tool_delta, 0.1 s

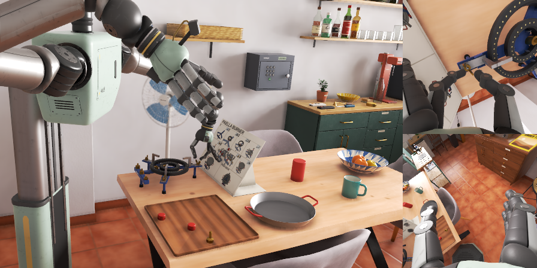R 32 148 761, 80 60 1, -13 19 -97, 126, tips 0 -75 145, 23 74 147, 0 74 147, -23 74 147. L 26 673 1796, -21 97 -11, -98 -21 -2, 15, tips 0 18 145, 23 -103 129, 0 -15 147, -23 -98 133. Base. Camera 789, 2 29 96, 100 -6 0

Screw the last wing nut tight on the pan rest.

R500500500500500500500 L499496514500500523501t500500500i500501500m500499500r500495496 B500500500
